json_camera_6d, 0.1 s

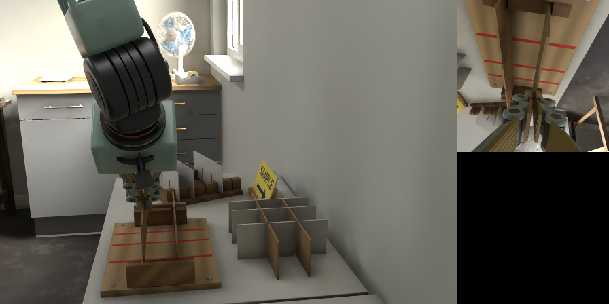R -154 82 907, -9 51 85, -99 4 -13, 2. Base. Camera 433, -1 -97 -26
{"arm": {"position": [-0.154, 0.082, 0.907], "rotation": [0.101, 0.857, -0.505, -0.991, 0.043, -0.126], "gripper": 0.002}, "base": [0.000, 0.000, 0.000]}

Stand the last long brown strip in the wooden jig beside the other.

{"arm": {"position": [-0.154, 0.096, 0.911], "rotation": [0.100, 0.855, -0.509, -0.991, 0.042, -0.126], "gripper": 0.000}, "base": [0.000, 0.000, 0.000]}
